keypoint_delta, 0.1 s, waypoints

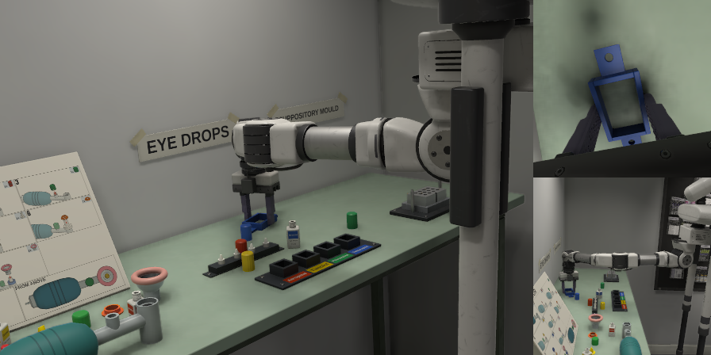R -54 468 1548, 2 100 0, 88 -2 -47, 55. Base. Camera 485, -2 23 97, 100 8 0

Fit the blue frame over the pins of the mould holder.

R507441501510499494491500504 B500499500
